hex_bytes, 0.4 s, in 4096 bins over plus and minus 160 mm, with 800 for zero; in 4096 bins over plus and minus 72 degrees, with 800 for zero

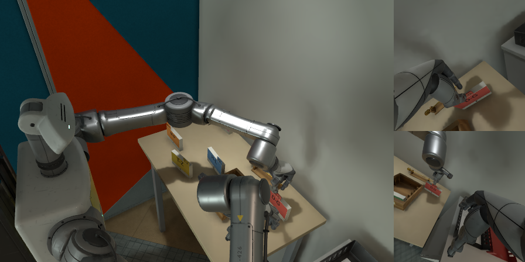R 142 705 469, 0 100 0, 92 0 39, 104, tips 9 -10 133, 25 112 135, 7 113 135, -11 113 131. L 312 870 738, 0 100 0, -89 0 -45, 5, tips 16 -35 134, 17 -66 136, 7 -47 80, -11 -44 72. Base. Camera 995, 0 63 78, 100 -1 0

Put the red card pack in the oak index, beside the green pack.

8008008008008008000008008008008008008008008008008008008008027FE931804801800F28800800800800800800800800800800800800800800800
